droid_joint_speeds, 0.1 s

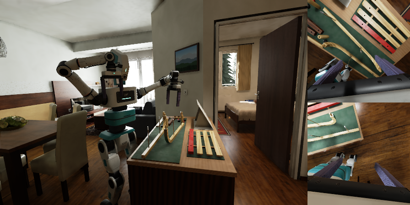R joints -7 136 49 110 -34 99 -131, 293 -231 430, 0 0 -100, 0 -100 0, 128. L joints 119 40 -102 81 -63 100 -68, 489 226 314, -6 -8 -99, 94 -34 -3, 128. Torso joints 390. Base. Camera 1139 -813 504, -63 76 -14, 77 63 -5

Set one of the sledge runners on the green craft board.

[0.01, 0.01, 0.01, -0.02, 0.01, 0.02, 0.00, 0.00, -0.24, 0.55, 0.28, 0.41, -0.39, 0.00, 1.06, 0.00, -0.006, 0.000, 0.000, 0.00]
